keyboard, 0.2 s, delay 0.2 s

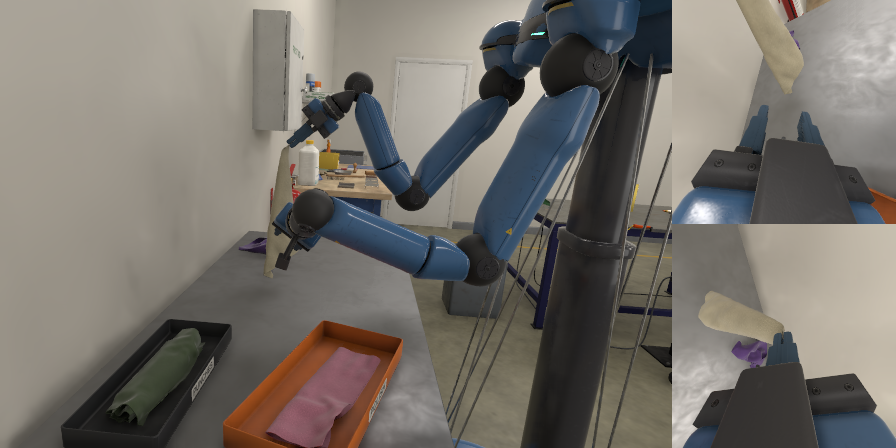R -112 71 1154, -74 67 6, -66 -75 5, 2. L -90 268 922, -26 47 84, 82 57 -7, 44. Base. Camera 469, 1 24 97, 100 -5 0

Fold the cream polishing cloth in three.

R> x1
